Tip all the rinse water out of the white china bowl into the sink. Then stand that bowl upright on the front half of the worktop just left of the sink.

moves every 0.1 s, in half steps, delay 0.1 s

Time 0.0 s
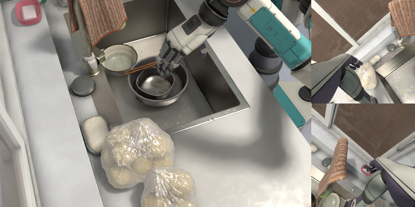C554 R453657496500600500407500465093t515490622i521603619m504605623r487605619l472601598e498651573 L512668406500600500594500535093t515510622i521397619m504395623r487394619l472398598e598665385

hold
L499504508498506498500t500496500i500503501m500504500r500504500l500502501
L498514518496518496500t500493500i500506502m500507500r500507500l500505503
L497524526495528495500t500490500i500509503m500510500r500510500l500507504
R502498500 L496528532495534495500t500489500i500510503m500511500r500510500l500507503
L496530536493536493500t500489500i500511502m500511500r500511500l501507503
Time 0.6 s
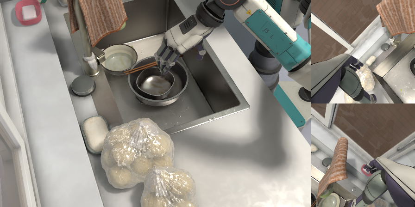C554 R452658496500600500406500465093t515490622i521603619m504605623r487605619l472601598e498651573 L512672410503600497598498521083t515501622i521404621m504404623r488404620l472404602e597666385

L496530536493536493500t500489500i500511501m500511500r500511500l501507503
L496532538493536493500t500490500i500511501m500511500r500511500l500506502
L496532538493536495500t500493500i500506500m500506500r500510500l500507502
L498532538493536495500t500494500i500505500m500505500r500504500l500508502
L498532538491536495500t500495500m500504500r500503500
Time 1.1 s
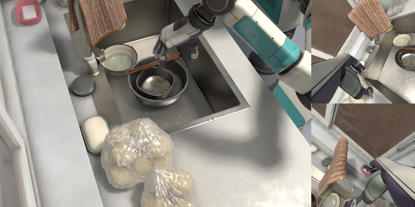C554 R453657496500600500406500465093t515490622i521603619m504605623r487605619l472601598e498651573 L510681420506599488599492487053t515487622i521419623m504419623r488420620l472415605e594670386

L497534540491538495500t500501500i500502500m500502500
L495534542492538497500t501484497i500512499m500507499
L495534544492536497500t500502500i500501500m500501500
L497534544490536497500t500501500e481506506
L497534546490536497500l500501500
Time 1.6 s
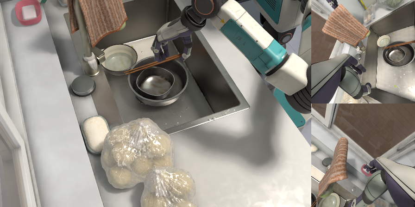C554 R453657496500600500406500465093t515490622i521603619m504605623r487605619l472601598e498651573 L509690431504597477588486455040t516479622i521426623m504424623r488422620l472420607e589674387

L497534546490536499500
L496538548490536499500
L496538548490536499500l501502501
L496538552492536499500
L496538554492536499500l500500501
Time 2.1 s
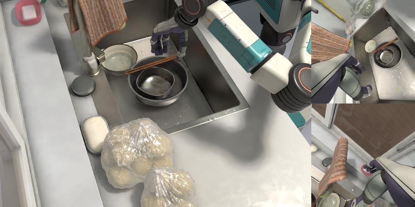C554 R453657496500600500406500465093t515490622i521603619m504605623r487605619l472601598e498651573 L507700443496595468567479429045t515482622i521422623m504423623r488422620l473422607e582677390

L497542558490536499500l499498500
L497542562490536499500
L494544566490536499500
L494548570490536499500
L493550578490536497500
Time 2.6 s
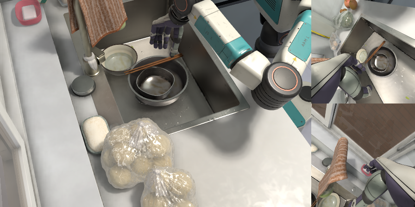C554 R453657496500600500406500465093t515490622i521603619m504605623r487605619l472601598e498651573 L505712460485591462539471413045t515482622i521422623m504423623r488422620l472420607e571682396

L490552583490536497500
L488552583490536497500e441516553
L485552579490536497500e445514554
L479548572490536497500
L476548568492536497500
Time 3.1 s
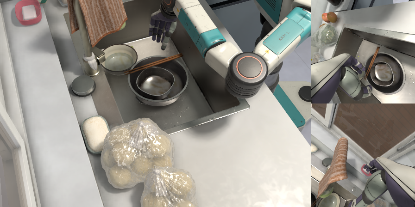C554 R453657496500600500406500465093t515490622i521603619m504605623r487605619l472601598e498651573 L501727481475588460507461408045t515482622i521422623m504423623r488422620l472420607e555687409

L474546563492536497500
L473546561490538497500
L469546557490538499500
L468544553492536499500
L468544549492536499500
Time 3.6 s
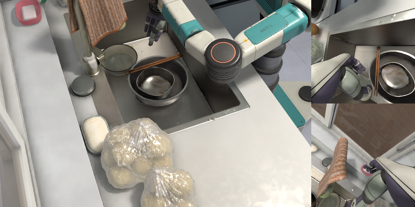C554 R452657496500600500406500465093t515490622i521603619m504605623r487605619l472601598e498651573 L493740498464586463474453416045t515482622i521422623m504423623r488422620l472420607e543692426

L468542549492536501500
L464542548492536501500
L462542546490538501500
L463540542490538501500
L463538540492536501500
